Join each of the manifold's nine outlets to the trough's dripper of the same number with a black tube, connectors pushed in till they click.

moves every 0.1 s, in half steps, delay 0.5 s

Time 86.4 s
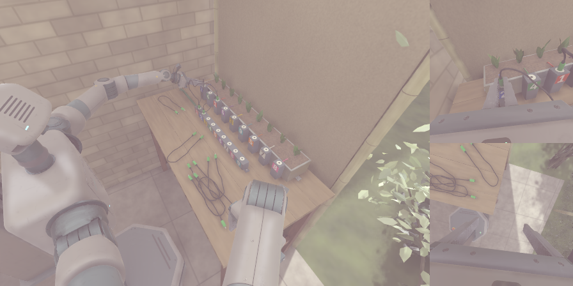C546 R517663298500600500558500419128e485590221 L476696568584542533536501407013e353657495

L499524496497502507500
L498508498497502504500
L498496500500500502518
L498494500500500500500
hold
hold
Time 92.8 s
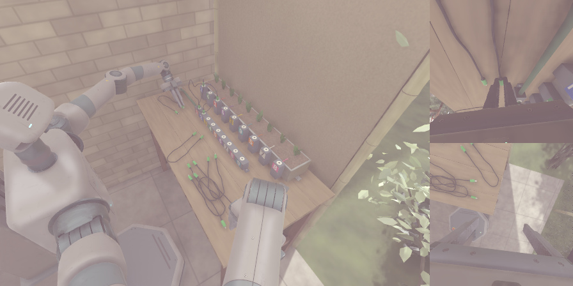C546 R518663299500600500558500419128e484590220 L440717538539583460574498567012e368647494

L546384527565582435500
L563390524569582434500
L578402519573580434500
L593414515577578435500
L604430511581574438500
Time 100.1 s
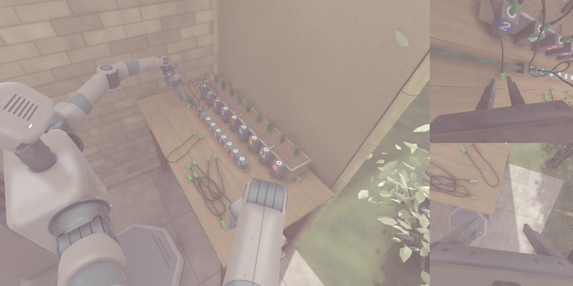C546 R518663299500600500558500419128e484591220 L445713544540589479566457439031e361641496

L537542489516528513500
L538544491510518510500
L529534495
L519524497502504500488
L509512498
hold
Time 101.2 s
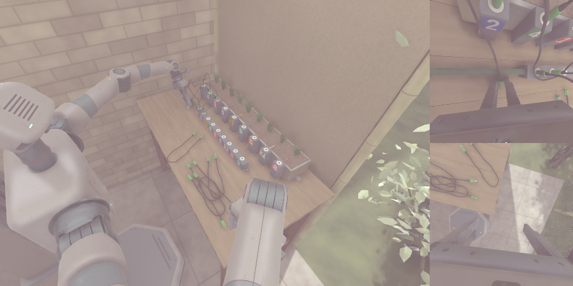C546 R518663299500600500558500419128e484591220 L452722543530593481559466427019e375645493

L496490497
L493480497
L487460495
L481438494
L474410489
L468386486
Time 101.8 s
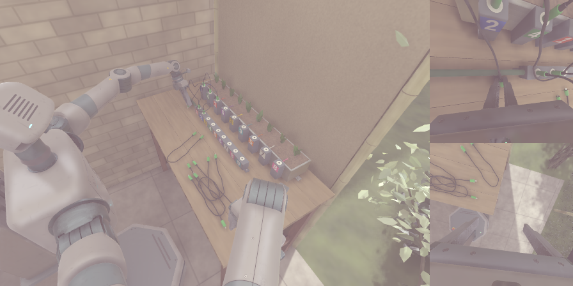C546 R518663299500600500558500419128e484591220 L452722543530593481559466427012e376645493

L461362479
L457346470
L453336459498498498500e416422503
L453334446500498492500
L454340428501496482500
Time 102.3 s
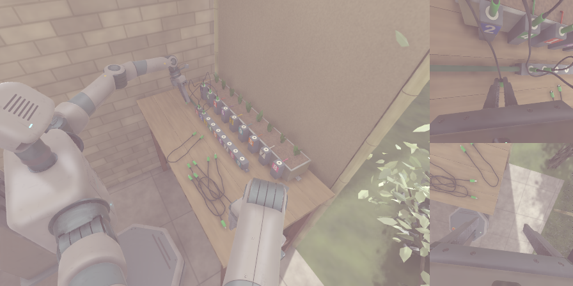C546 R518663299500600500558500419128e484591220 L449710542531593481559466427012e368638495

L462352409506494471500
L475380385510496459500
L490408366513500452500
L515456352518508448500
L539500347524514446500
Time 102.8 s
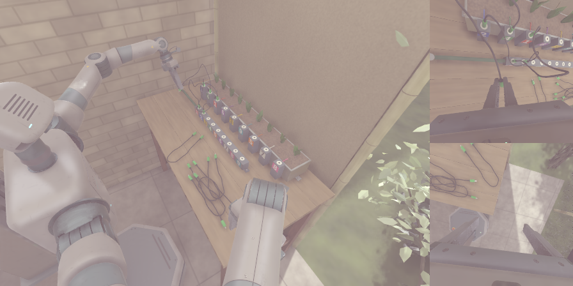C546 R518663299500600500558500419128e484590220 L441679534534592483559465427012e350624496

L564544353531516445500e421546485
L582574365535518443500e455544492
L597592382536520450500e504534503
L609602398536522458500e546536515
L617608416534524470500e591536523
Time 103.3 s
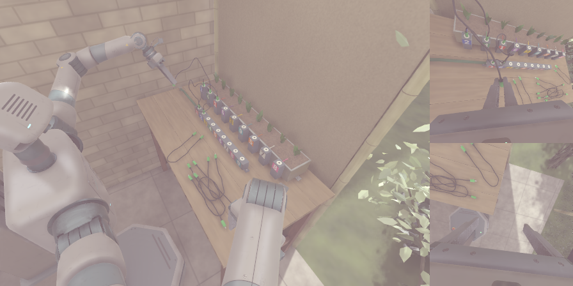C546 R517663299500600500558500419128e484590221 L441664511559580493547458422012e321626492

L625610432534526482500e621536527
L625606450534526492500
L622598468535526496500
L613584484535524498500
L601570494533522498500
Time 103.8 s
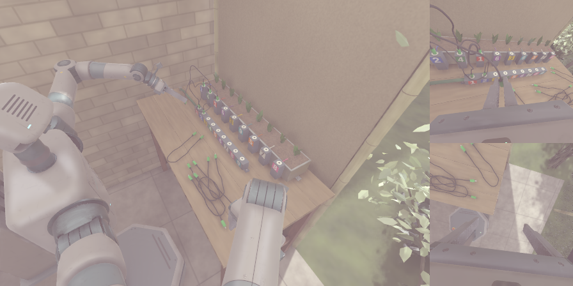C546 R517663299500600500558500419128e484590221 L460680490580560502526468409012e321633493

L585556502529520499500e602520499
L568544505523516498500e582510497
L550530507516510499500e564506496
L533520506
L520510504
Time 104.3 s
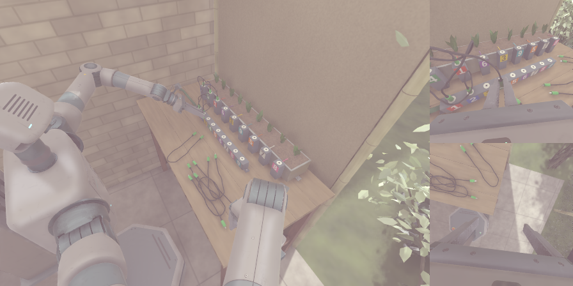C546 R518663299500600500558500419128e484590221 L483698485582557501509489401012e345640496

hold
hold
hold
hold
hold
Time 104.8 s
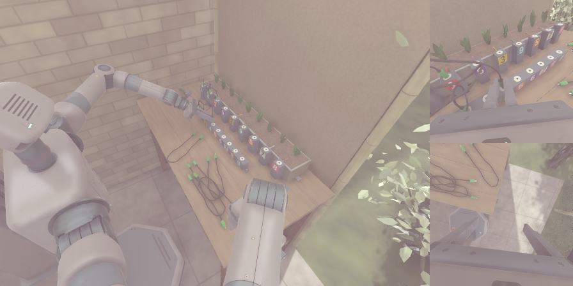C546 R518663299500600500558500419128e484590220 L493705486582557501502500400012e357641496

hold
L496506497
L495512495
L495518495
L495518495
L496522497500492502500
L496524499499484504500
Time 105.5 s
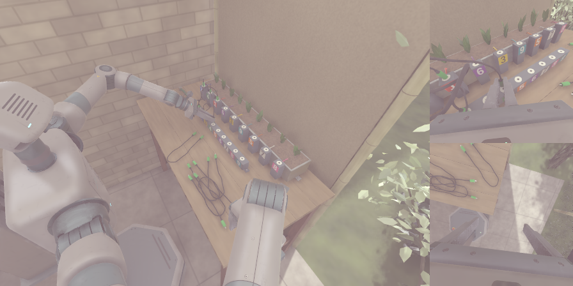C546 R518663299500600500558500419128e484590220 L494705486582557502502500400012e358642496

L494528499499478506500
L494528501499476506500
hold
hold
L496524499
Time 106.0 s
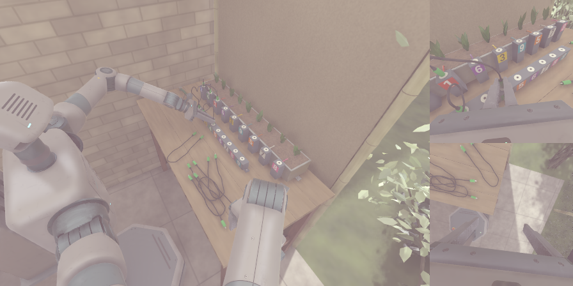C546 R517663299500600500558500419128e484590221 L493708485582557504505500400012e357646496

hold
hold
hold
L496532499497496507500
L494540499496492509500
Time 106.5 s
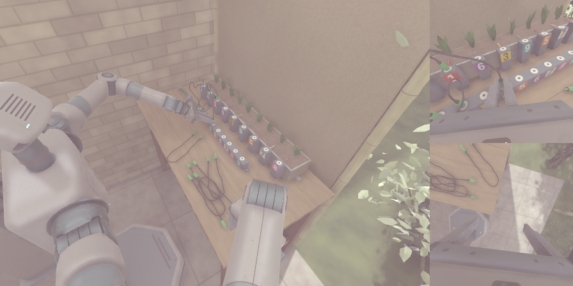C546 R517663299500600500558500419128e485590221 L493708486581557513515500401012e358651495

L494548501498486510500
L494554501498480512500
L492558500495474513500e534526492
L492560500495472513500
L492560499493472513500
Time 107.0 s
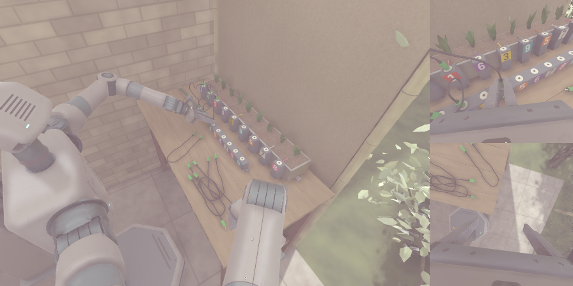C546 R517663299500600500558500419128e485590221 L493708486581557514517500401012e358651495

L492552499493474513500
L492552499493480513500
hold
L494550499
hold
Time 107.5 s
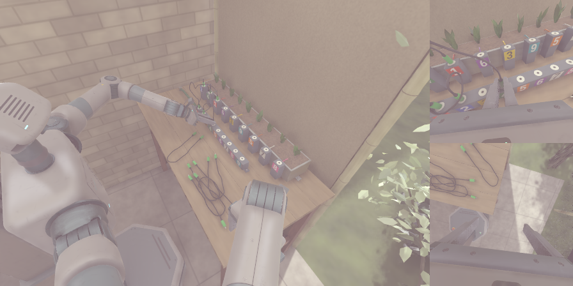C546 R517663298500600500558500419128e485590221 L493710486578557526532501405013e362656494

hold
L494536499496500509500
L496522499497500506500
L496508501499500504500
L498496500500500500518
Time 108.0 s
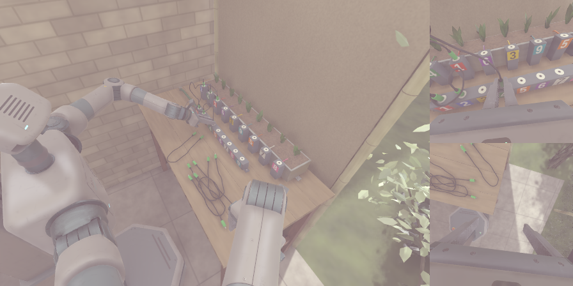C546 R517663298500600500558500419128e485590221 L493710486575557532539500408013e364657494

L498494500
hold
L496488499
hold
L494496499
L494496499e500490502
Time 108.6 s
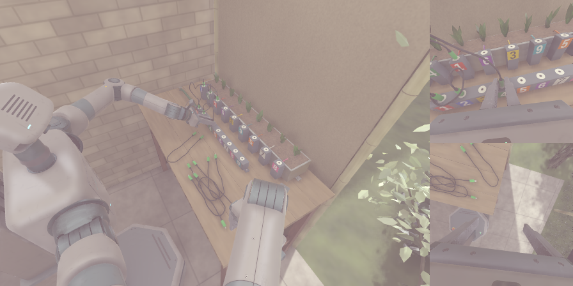C546 R518663299500600500558500419128e484590221 L493710486575557532539500408031e364658494

L489490496
L483484493
L476478489
L470474486502502500500
L464470483509508506500
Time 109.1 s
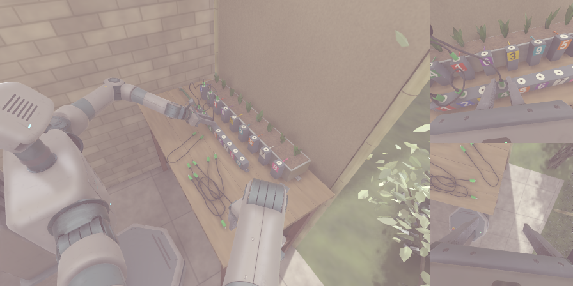C546 R518663299500600500558500419128e484590220 L493709486575557532539500408031e363657494

L461466480520514512500
L459462478536526523500
L460462476553538534500e509430506
L458462476568550547500
L458462474577560555500
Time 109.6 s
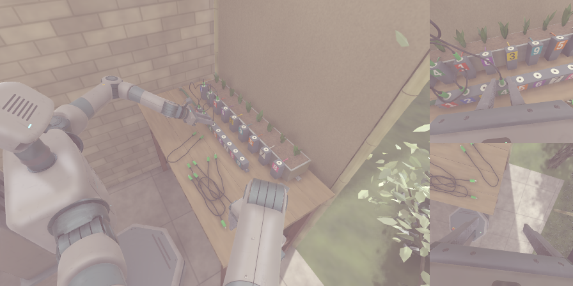C546 R518663299500600500558500419128e484590221 L489705484575557532538502408031e360654495

L458464472580566562500e535398496
L459468468579570566500e542396492
L462478462577572567500e556398484
L467492459573574568500
L476512463570578570500
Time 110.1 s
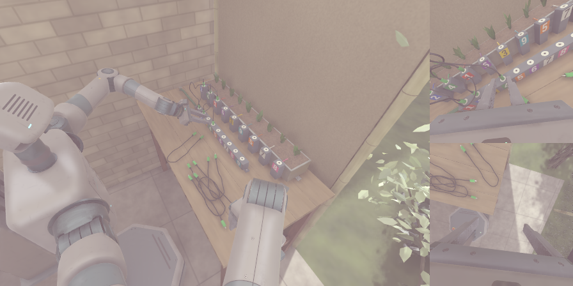C546 R518663299500600500558500419128e484590221 L481698479569563535510540409031e361642496

L483532470566580571500
L492546478564582573500e584438467
L495552485560584572500e587438459
L498552489556586571500
L497548495552586571500
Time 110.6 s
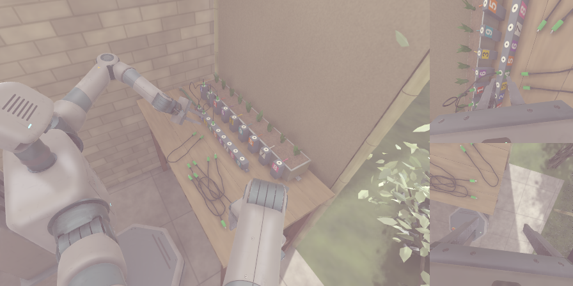C546 R518663299500600500558500419128e484590221 L475695472556573539448568448031e370623494

L498544498546584568500e567482468
L498538500539578562500e556494474
L498532500529564550500e539512485
L496526499522548537500e525524495
L496518499512528523500e514526501
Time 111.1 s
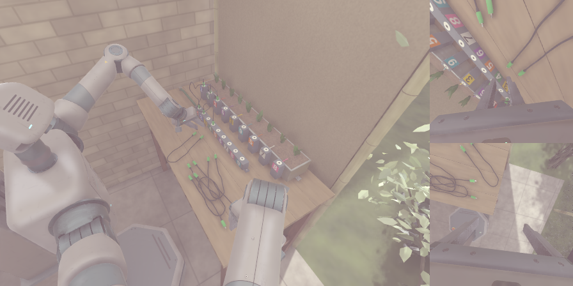C546 R518663299500600500558500419128e484591221 L474705469541581542409539514031e386612487

L496512499
L498506500503506505500
hold
hold
hold
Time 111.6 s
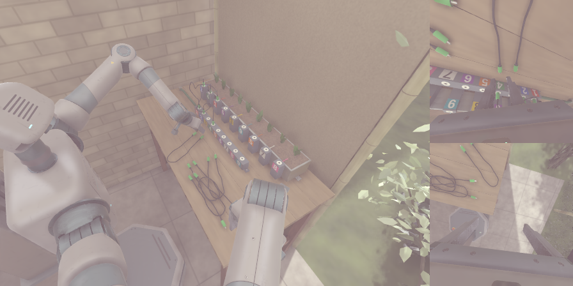C546 R518663299500600500558500419128e484590221 L474711468531585543417502555031e394613484

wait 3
L495500503
hold
hold
L498498502
hold
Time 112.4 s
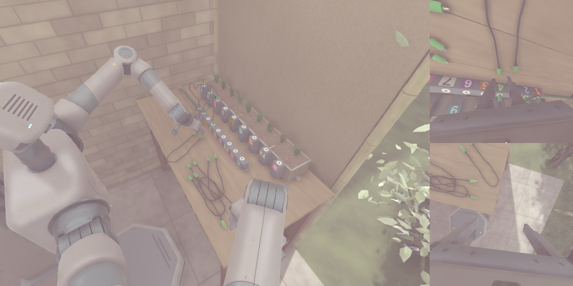C546 R518663299500600500558500419128e484590220 L475712468530585544418499557031e394614484

hold
L500518498500504500500
L501536496500508500500
L499554496
L498556498
L498546498
L498532500498502498500
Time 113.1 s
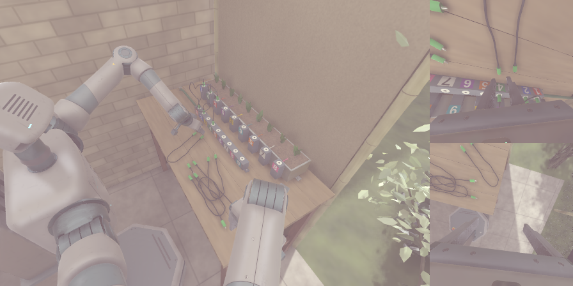C546 R518663299500600500558500419128e484590220 L474712469530585544418500557031e394615484

L498518500
hold
hold
L498498500500500500470
L498498500
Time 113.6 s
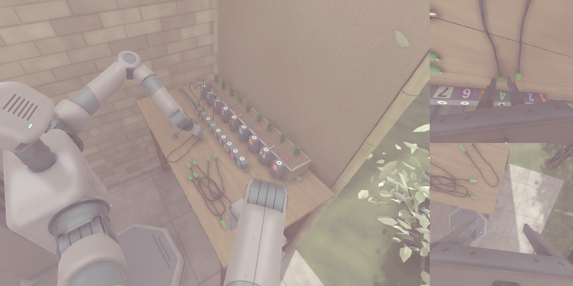C546 R518663299500600500558500419128e484590220 L475722468531585543420499560031e396621485

hold
hold
hold
hold
L498494502
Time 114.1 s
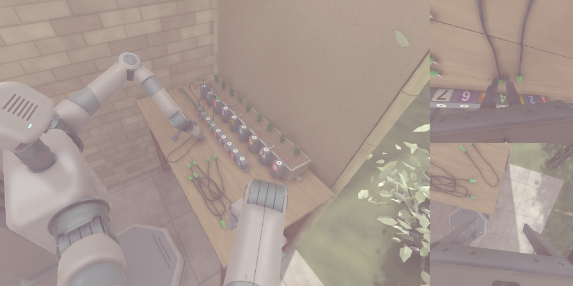C546 R518663299500600500558500419128e484590220 L475723468532585542420500561012e395622485

L498488502
L498476502
L500466500498498498500
L502450500496488491500e490476500
L504440501491476482500e483474503
L509428504483456470500
L515420507476440457500
L524416511466426445500
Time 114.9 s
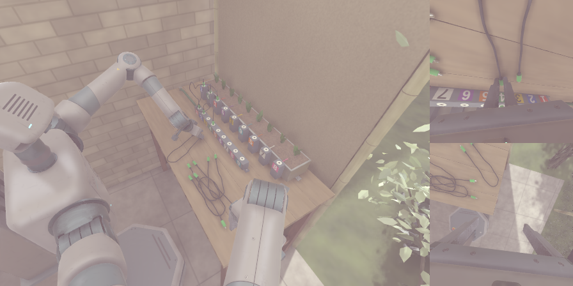C546 R518663299500600500558500419128e484590220 L475721468532585542420500560012e395621485

L532418512461418436500
L542422516456416431500
L549428519452414428500
L557436523446416427500e479544514
L563444524445418427500e486546512
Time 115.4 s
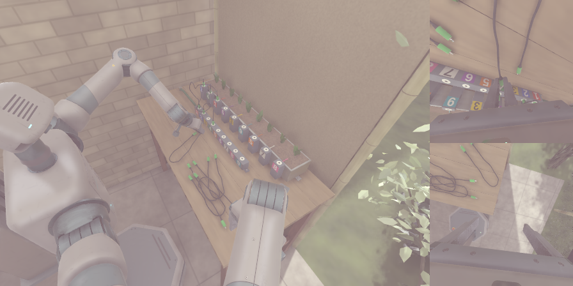C546 R518663299500600500558500419128e484590220 L477709469536583543410519539012e390618487

L571454525441420426500
L576462528439422425500
L578472529434424427500
L580480529432426426500
L582488530428430428500e515584495
